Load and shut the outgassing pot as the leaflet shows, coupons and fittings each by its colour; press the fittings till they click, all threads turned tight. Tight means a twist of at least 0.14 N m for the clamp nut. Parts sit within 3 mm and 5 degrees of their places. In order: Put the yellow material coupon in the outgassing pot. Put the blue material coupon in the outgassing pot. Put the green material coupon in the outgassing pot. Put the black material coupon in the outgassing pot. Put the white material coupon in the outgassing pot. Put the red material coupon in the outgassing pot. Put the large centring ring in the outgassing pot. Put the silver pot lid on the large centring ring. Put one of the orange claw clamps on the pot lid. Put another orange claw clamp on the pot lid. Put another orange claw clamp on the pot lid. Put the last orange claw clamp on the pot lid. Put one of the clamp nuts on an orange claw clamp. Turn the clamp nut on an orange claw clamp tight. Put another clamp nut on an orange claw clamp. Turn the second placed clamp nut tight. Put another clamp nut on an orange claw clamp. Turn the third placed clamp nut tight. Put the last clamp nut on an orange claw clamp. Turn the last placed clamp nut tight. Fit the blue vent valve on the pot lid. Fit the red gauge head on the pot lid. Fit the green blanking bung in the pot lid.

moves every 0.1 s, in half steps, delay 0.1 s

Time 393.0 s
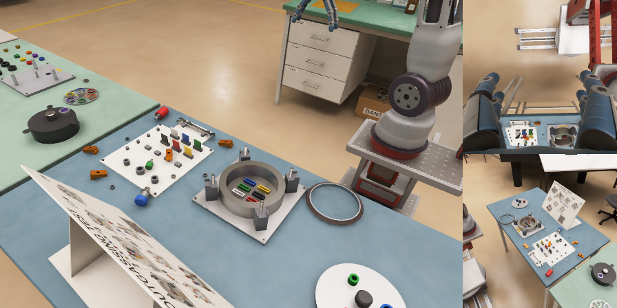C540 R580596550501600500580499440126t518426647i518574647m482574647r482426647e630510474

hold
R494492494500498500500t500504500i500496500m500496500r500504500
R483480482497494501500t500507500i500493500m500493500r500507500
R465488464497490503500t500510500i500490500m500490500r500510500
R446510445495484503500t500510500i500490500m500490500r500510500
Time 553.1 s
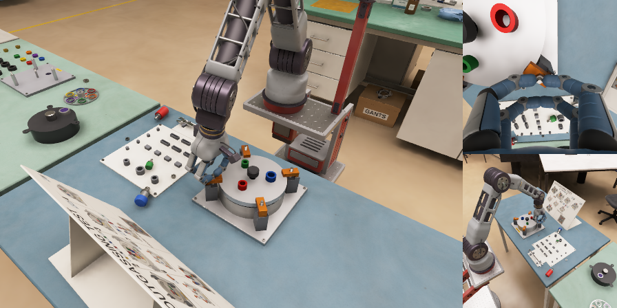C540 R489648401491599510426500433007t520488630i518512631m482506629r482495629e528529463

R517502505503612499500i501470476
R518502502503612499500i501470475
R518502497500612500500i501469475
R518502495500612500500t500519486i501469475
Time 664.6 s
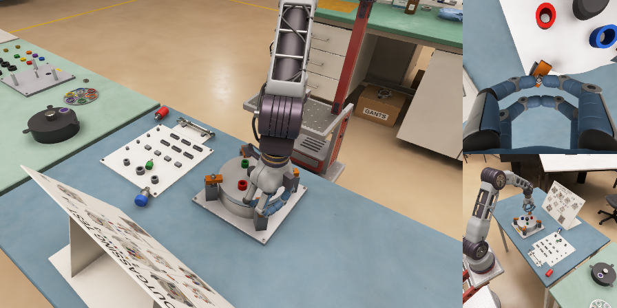C540 R525646372500600500576500565007t518488630i518511631m482507631r482495631e541535451

hold
Rt500503499i500495498m500494497r500506497
hold
R498506499499508497500t500505498i500493496m500492495r500508495
R493506496497548497500t500507497i500489495m500488493r500512493
R486504491494592498500t500508496i500487494m500487492r500513492
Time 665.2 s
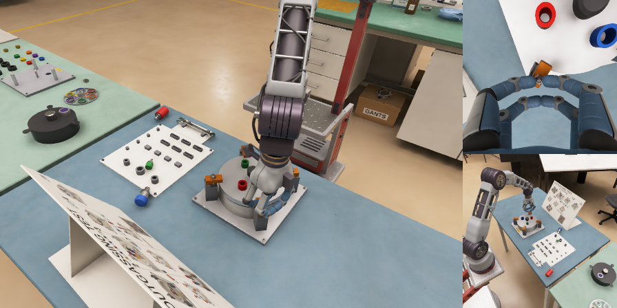C540 R525646372500600499577500564008t518488630i518511630m482507631r482496631e541535451

R483504495492612498500i500487493
R480504496492616499500
R481504500491616501500
R482504505491612503500
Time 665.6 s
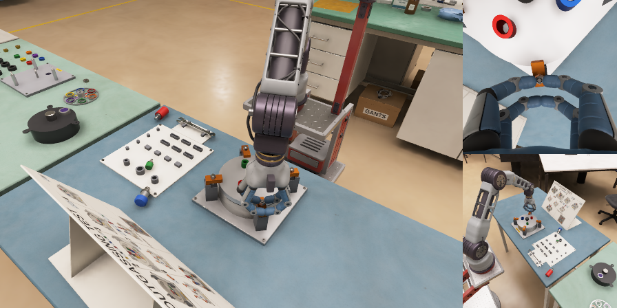C540 R521646371498600495598501482007t518488630i518512630m482507631r482496631e540534453

R483504507492610504500
R484504510494608504500
R488504513496610505500
R491504516499614504500
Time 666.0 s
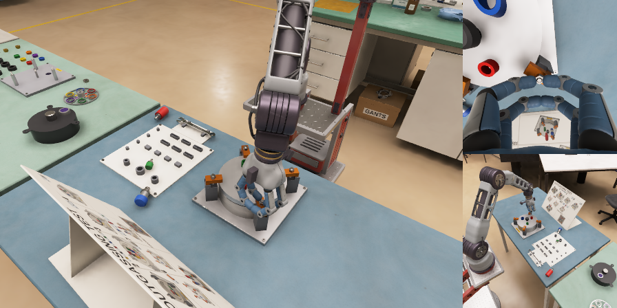C540 R518646373490599495554501416007t518488630i518512630m482507631r482496631e542533453

R495504517499616502500
R498506518499616502500
R502506520501618503500
R505506518502618501500
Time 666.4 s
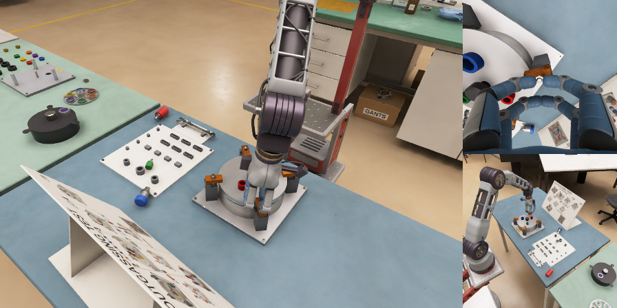C540 R518646376487599503482501402007t518488630i518512630m482507631r482496631e542534452

R509506518500616500500
R512506514502616501500
R515506511502618501500
R517506507502618501500
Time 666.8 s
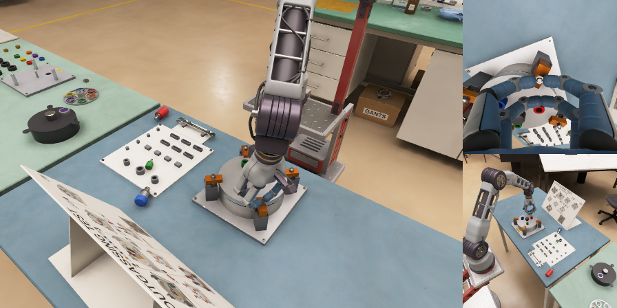C540 R520646379494599512413501450007t518488630i518512630m482507631r482496631e541535451

R518506504502618501500
R517506499502616501500
R516506497502616501500
R515506492501618498500
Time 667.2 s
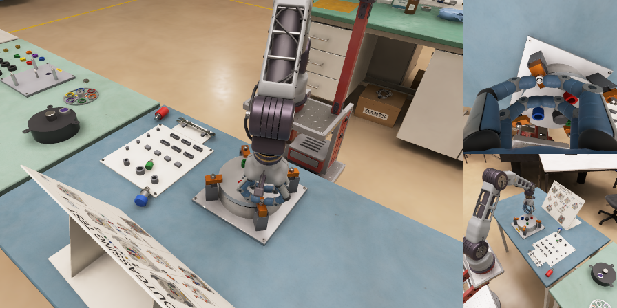C540 R524646379505599512406500535007t518488630i518512630m482507631r482496631e539536451

R514506490501618498500
R511506487503616499500t500507497i500488494m500488493r500512493
R507506490503582499500t500503499i500494498m500494497r500506497
R504506495500536500500t500499500i500499500m500499500r500501500
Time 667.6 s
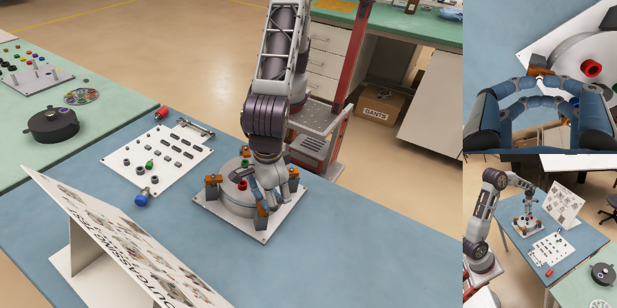C540 R527646377512599505466500594007t518488630i518512630m482507631r482496631e538535452

Ri500501500m500501500r500499500
hold
R502504501t500498500i500502500m500501499r500499499
Rt500497500i500502500m500502499r500498499
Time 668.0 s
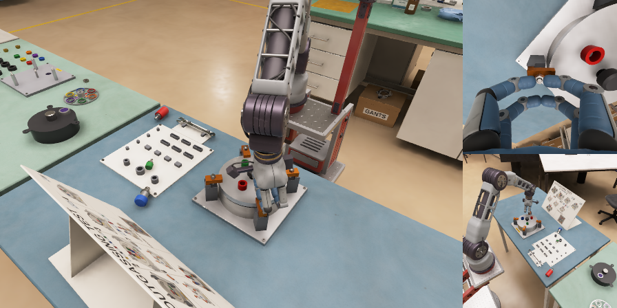C540 R527647376513599502481500598009t518487630i518513630m482509631r482495631e539534452

Rt500493501i500506501m500506500r500494500
Rt500495501i500506501m500508500r500490500
Rt500498501i500504501m500506500r500490500
Rt500501500i500501500
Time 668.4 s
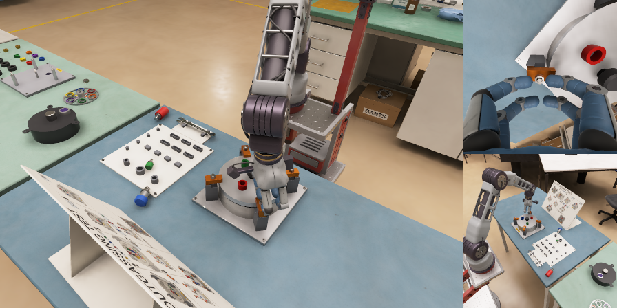C540 R527647376513599503481500598020t518482630i518517630m482514631r482489631e539535452

Ri500498500r500497500
R500500500500498500500
R498500506500466500500
R494498513500420500500
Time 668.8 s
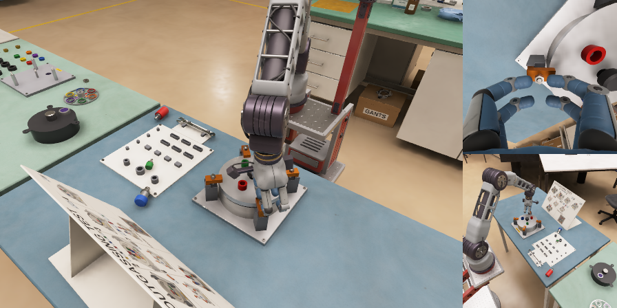C540 R527647376513599503481500598019t518482630i518517631m482517631r482483631e539535452

R491498514500392500500
R489498513500384500500
R486500510502384501500
R483500507502384501500
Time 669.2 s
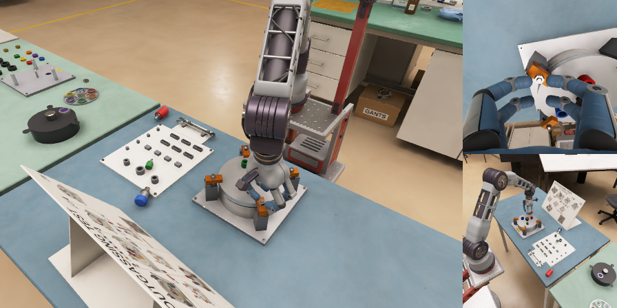C540 R525646379508599510421500561018t518482630i518517631m482517631r482483631e539535451

R482500503500384500500
R481500500501384498500
R482500496500386500500
R483502493500386500500
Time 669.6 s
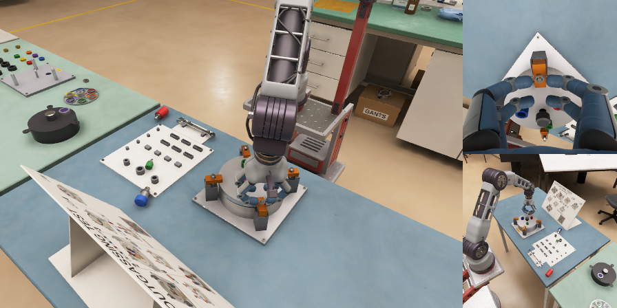C540 R521646380498599514402501478018t518482630i518517631m482517631r482483631e540536450

R487500489500384500500
R488500486500384500500
R493498483500384500500
R495500482500384500500
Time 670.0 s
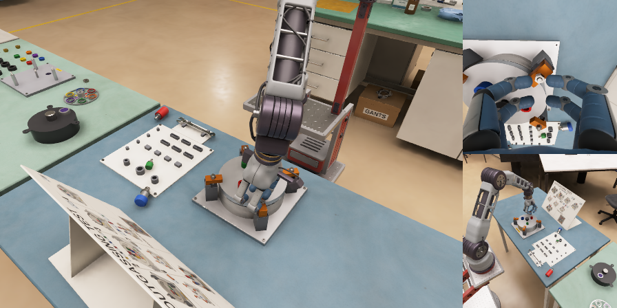C540 R518646378488599507453501412018t518482630i518517631m482517631r482483631e541534451

R499500483500384500500
R504500482500384500500t500501500m500499500r500501500
R507502483500388500500t500504500i500496500m500496500r500504500
R511500487500392500500t500505500i500495500m500495500r500505500
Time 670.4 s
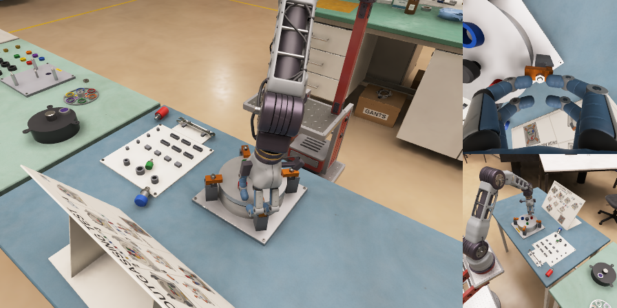C540 R517646373487599496538501408018t518483630i518517631m482517631r482483631e542533453

R512500489500394500500i500495500m500495500r500505500
R513502492501396498500t500503500i500501500m500495500r500505500
R514502494501396498500t500498500i500501500m500495500r500505500
R515502499498394499500m500495500r500505500
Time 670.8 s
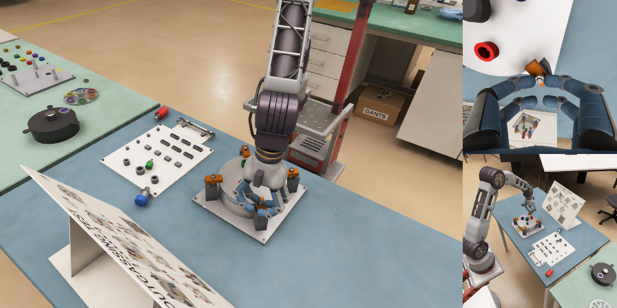C540 R520647371495599489593501463010t518487630i518513631m482511631r482489631e541532454

R516502501498394499500m500495500r500505500
R518502504500392500500t500502499i500497498m500498498r500502498
R515502505500398500500t500506498i500492496m500494496r500506496
R509500505500436500500t500509496i500488494m500490493r500510493
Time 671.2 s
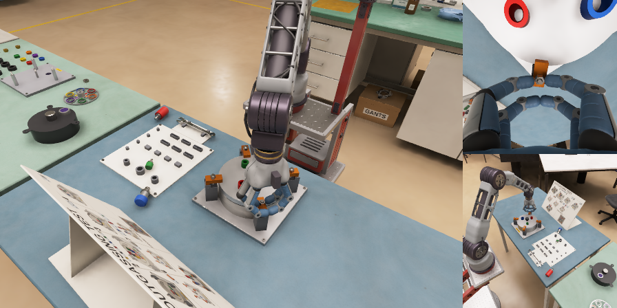C540 R524647371505599488591500541013t518485630i518514631m482507631r482493631e540533454

R503500503500476500500i500488494m500490493r500510493
R500500500t500508496i500488494m500489493r500511493
Rr500511494
Rm500489494
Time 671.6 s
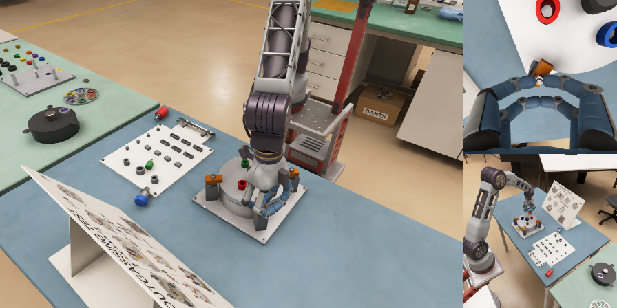C540 R526647371508599490576500565008t518488630i518512630m482506629r482494629e539533454

hold
R496500499500526500500
R491502495500570500500
R485502493500598500500
R484502497500606500500
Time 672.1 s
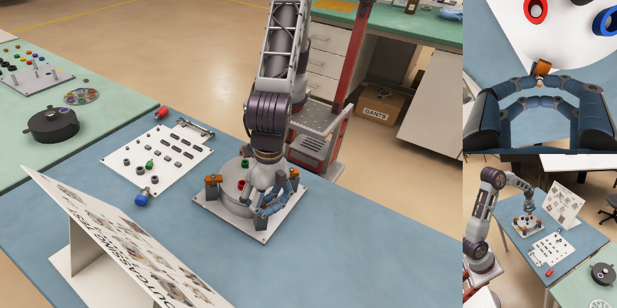C540 R524647371505599489589500545008t518489630i518512630m482506630r482494630e540533454

R483502501500606500500
R484502503500606500500
R484502505500606500500
R486502510500604500500
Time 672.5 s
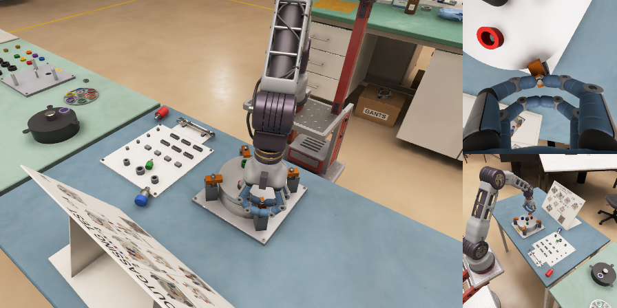C540 R521647370496599489595501468008t518489630i518512630m482506630r482494630e541532454

R488502513499604502500
R491502514499610502500
R493502517500614500500
R496502518500616500500
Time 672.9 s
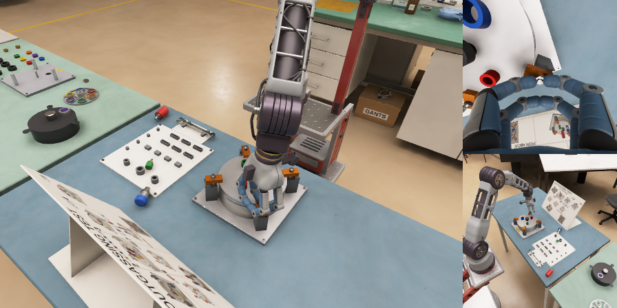C540 R518647373488599495543501410008t518489630i518512630m482506630r482494630e542533453

R500502519502616501500
R505502518502616501500
R507502517500616500500
R512502514500616500500
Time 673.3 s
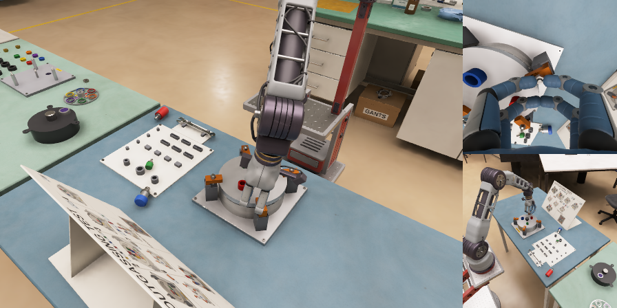C540 R518647377488599507458501409008t518489630i518512630m482506630r482494630e541535451

R513502511500616500500
R517502507500616500500
R518502504502616501500
R517502499502616501500
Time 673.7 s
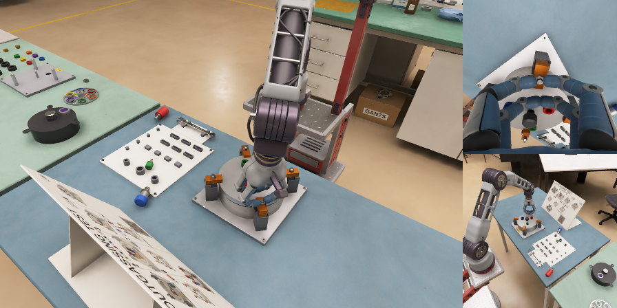C540 R521647380497599513404500473008t518489630i518512630m482506630r482494630e540536450

R518502497500616500500
R515502492500616500500
R514502490500616500500
R511502487500616500500
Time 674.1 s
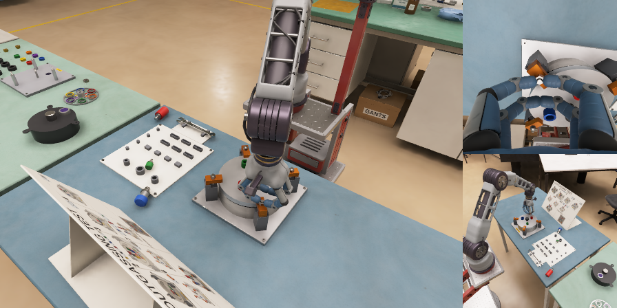C540 R525647379508599512418500557008t518489630i518512630m482506630r482494630e539536450

R509502486500612500500t500506496i500489494m500491494r500509494
R506500489500576500500t500503499i500495498m500496498r500504498
R501498496t500501500i500501500m500500501r500500501
R498498506500468500500t500499500m500501500r500499500
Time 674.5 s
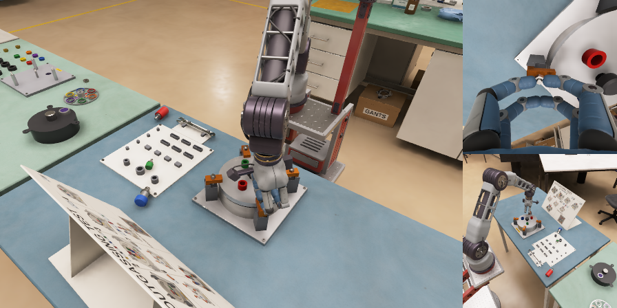C540 R527647376513599504479499598008t518488630i518512630m482506630r482494630e538535452

R494498513500414500500i500501500
R491498514500390500500t500499499i500501500m500501499r500499499
R489498513501384498500t500498499i500503500m500502499r500498499
R486500510501384498500t500494500i500506500m500507500r500493500
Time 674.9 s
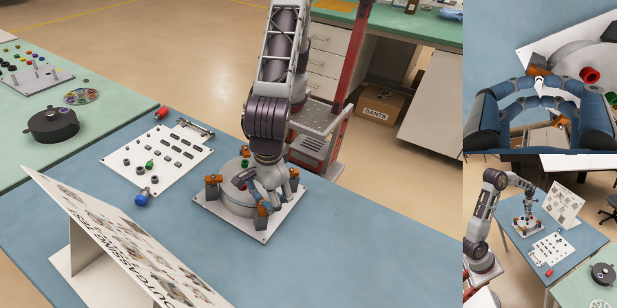C540 R526647378510599509434499576011t518486630i518514630m482507630r482493630e539535451

R483500507500384500500t500496500i500505500m500509500r500491500
R482500503500384500500t501499501i500502500r500493501
R481500500500386500500
R482500496500386500500i500498500
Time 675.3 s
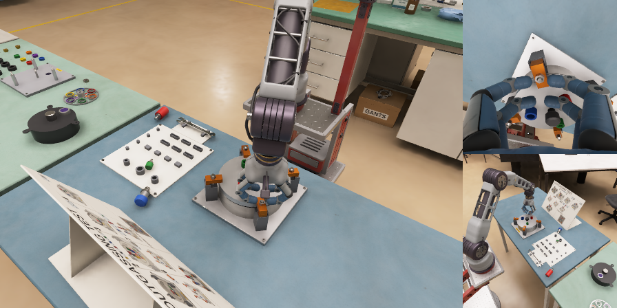C540 R522647380500599514400500498020t518482630i518518630m482515630r482485630e540536450

R484500491500384500500m500501501r500499500
R487500488500384500500i500499500
R488500486500384500500
R493498483500384500500
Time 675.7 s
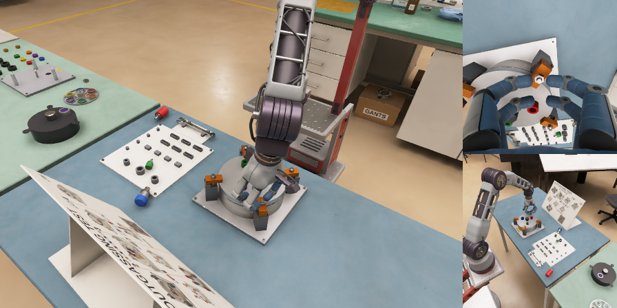C540 R518647378490599510437501422018t519483631i518517630m482517631r482483630e541535451

R497500482501384498500
R500500481500384500500
R502500482500386500500t500501500i500499500m500499500r500501500
R507500485500388500500t500505500i500496500m500495500r500504500
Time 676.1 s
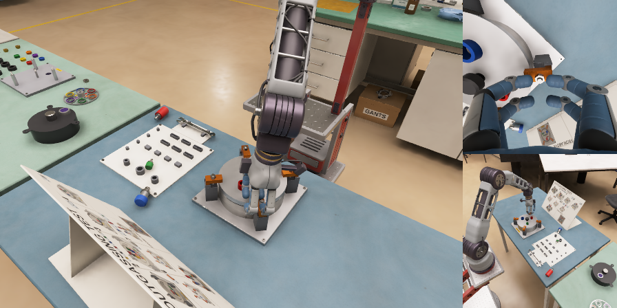C540 R517647374487599499519501402018t519483631i518517630m482517631r482483630e542533453

R511502487501392498500i500495500r500505500
R512502489500394500500t500504500i500495500m500495500r500505500
R513502492498394499500t500499500i500501500m500495500r500505500
R516502495498394499500i500501500m500495500r500505500
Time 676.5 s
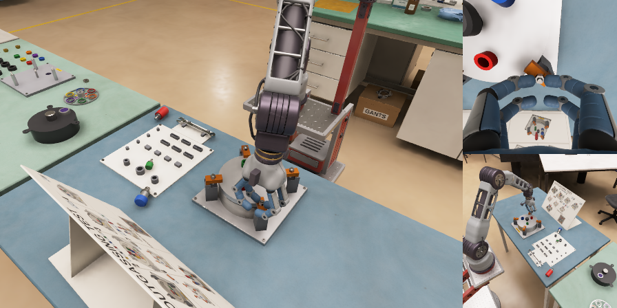C540 R519647371492599490585501447011t519487631i518514631m482513631r482488631e541532454

R515502499500396500500m500495500r500505500
R516500501500394500500m500494500r500505500
R516502503501392498500t500502499i500498499m500498499r500501499
R515502507500400500500t500505497i500493496m500495495r500505496
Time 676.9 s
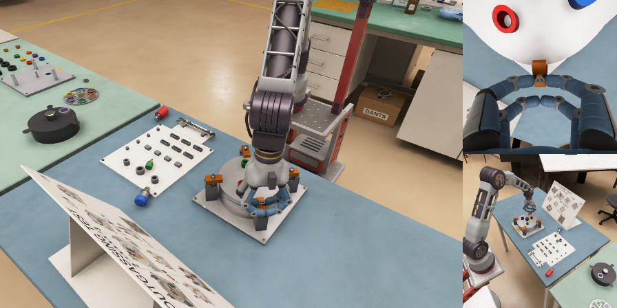C540 R523647370502599488597501524013t519486631i518515631m482507631r482493631e540532454

R509502505500440500500t500508496i500488494m500491493r500509493
R504500501500480500500t500508496i500488494m500490493r500511493
Rt500508496i500489495m500489494
Ri500488495
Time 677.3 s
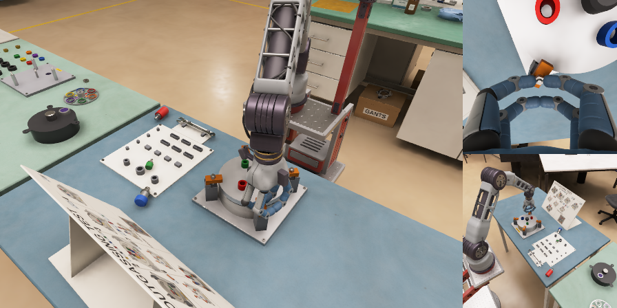C540 R526647371508599490576500565008t519488630i518512629m482506629r482494629e539533454

R498500499500510500500
R493500496500550500500r500511494
R487502494500590500500
R485502495500606500500
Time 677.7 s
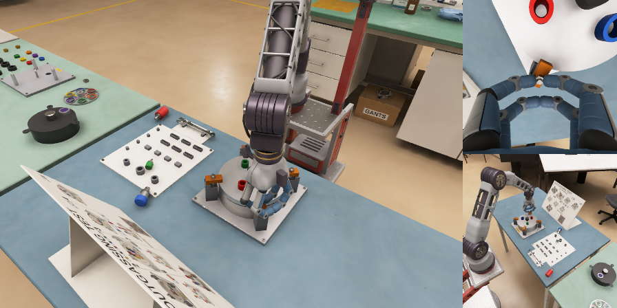C540 R525647371507599489585500552008t519488630i518512630m482505630r482494629e539533454

R484502499500606500500
R483502501500606500500
R484502505500606500500
R485502508499606502500
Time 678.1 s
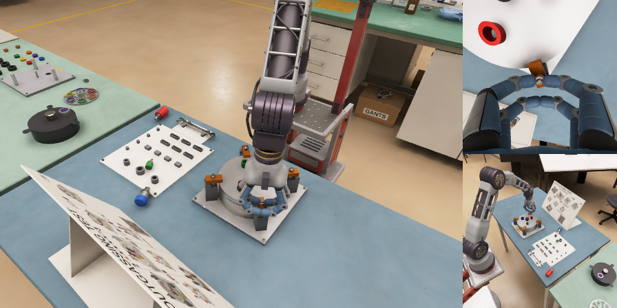C540 R521647370497599488597500476008t519488630i518512630m482506630r482494630e541532454

R486502510501606503500
R489502513500608500500
R491502516500612500500
R495502517500614500500
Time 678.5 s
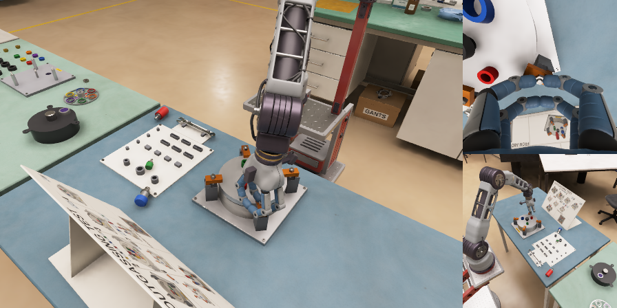C540 R518647373488599494550501413008t519488630i518512630m482506630r482494630e541533453

R498502518500616500500
R503502518500616500500
R507502517502616501500
R510502516502616501500
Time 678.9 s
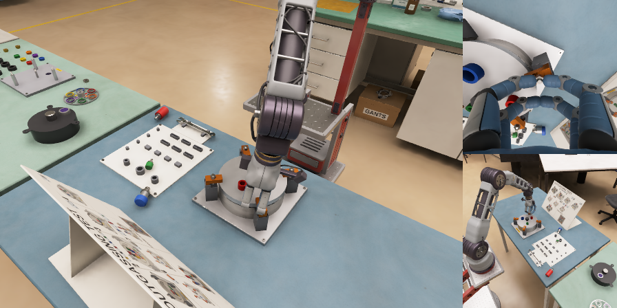C540 R518647377488599505467501406008t519488630i518512630m482506630r482494630e541534451

R513502512500616500500
R516502509500616500500
R517502505500616500500
R518502502500616500500
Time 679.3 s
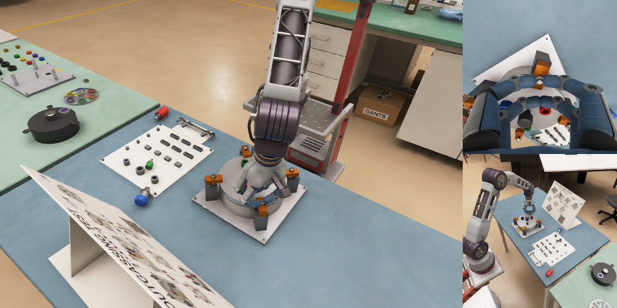C540 R521647380496599513406500465008t519488630i518512630m482506630r482494630e540536450

R517502499500616500500
R516502495500616500500
R516502490500616500500
R512502487501616498500
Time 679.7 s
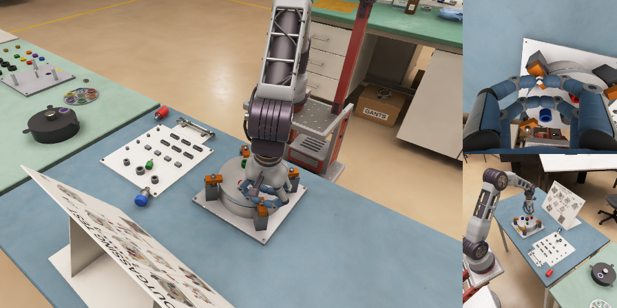C540 R525647379506599512413500549008t519488630i518512630m482506630r482494630e539536450

R509502484501616498500
R506500487500594500500t500504498i500493497m500494497r500506497
R502498492500548500500t500501500i500499500m500499500r500501500
R499498502500492500500t500499500i500501500m500501500r500499500
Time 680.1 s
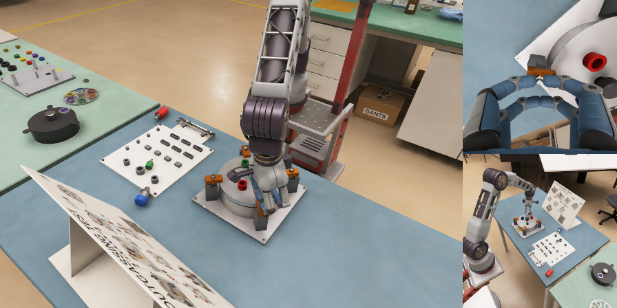C540 R527647376513599504476500597008t519488630i518512630m482506630r482494630e538535452

R496498511500434500500
R493496515500396500500t500499499i500501499m500501499r500499499
R489498513500384500500r500499500
R486500512500384500500t500496500i500505500m500504500r500496500
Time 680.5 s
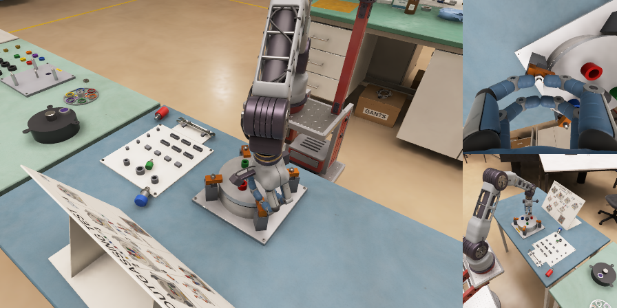C540 R526647378511599508441500581011t519486631i518513631m482507630r482492630e539535451

R484500510500384500500t500495500m500509500r500492500
R482500505500384500500r500492500
R481500500500386500500t500499500i500501500m500506501r500494501
R482500496500386500500t499501500i500499500
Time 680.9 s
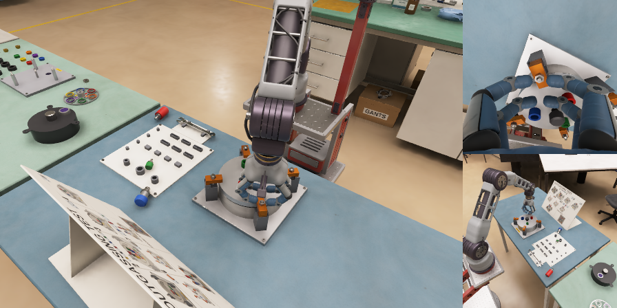C540 R523647380501599514400500507020t519482630i518518631m482514630r482486630e540536450

R483500493500384500500
R485500489500384500500
R488500486500384500500
R492498485500384500500
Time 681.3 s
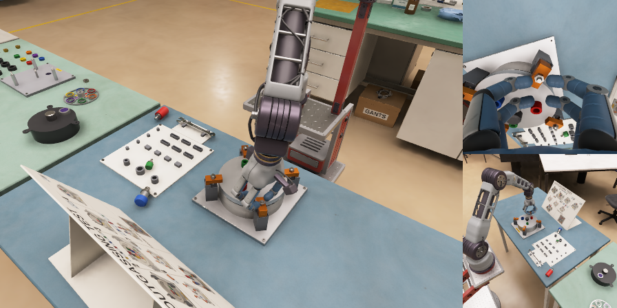C540 R518647379491599510430501428018t518483630i518517630m482516631r482483631e541535451

R495498484500384500500
R499500483500384500500
R502500482500384500500
R505500483500388500500t500504500i500497500m500497500r500503500
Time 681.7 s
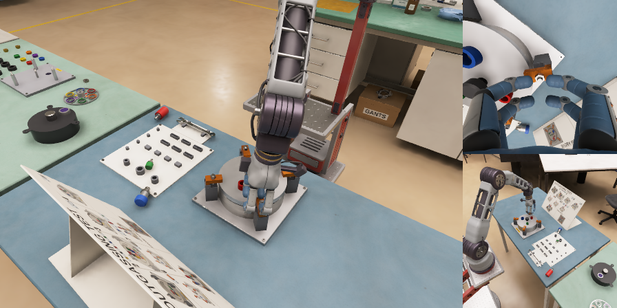C540 R517647374487599498522501402018t518483630i518517630m482516631r482483631e542533453

R509502486500392500500t500505500i500495500m500495500r500505500
R512502489500394500500t500505500i500495500m500495500r500505500
R513500492500394500500t500504500i500495500m500495500r500505500
R515502492500394500500t500498500i500501500m500495500r500505500
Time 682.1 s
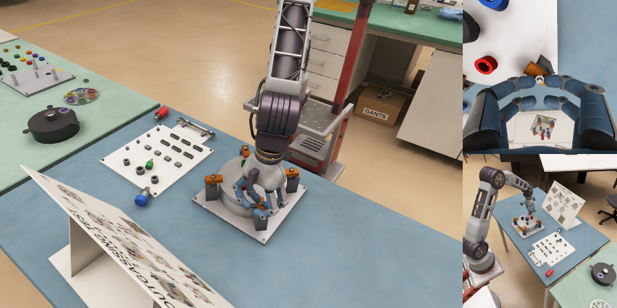C540 R519647371491599491580501441010t518487630i518514631m482513631r482487631e541532454

R516502497501394498500i500501500m500495500r500505500
R516504501501394498500m500495500r500505500
R516502503498394499500t500501500i500498499m500499499r500501499
R515502505498392499500t500505498i500492496m500495496r500505496
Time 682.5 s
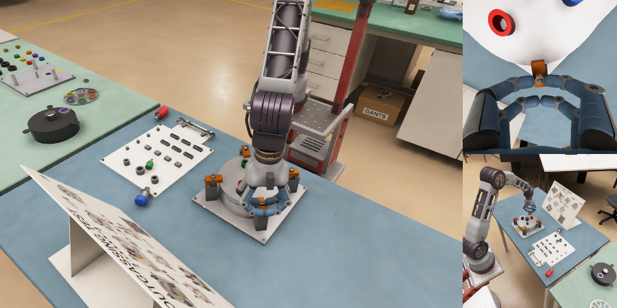C540 R523647370502599488599500516013t518485630i518514631m482507631r482492631e540533454

R511500506500422500500t500508496i500488493m500491493r500509493
R506500502500466500500t500508496i500487493m500489493r500510493
Ri500487493r500510494
Rt501508496
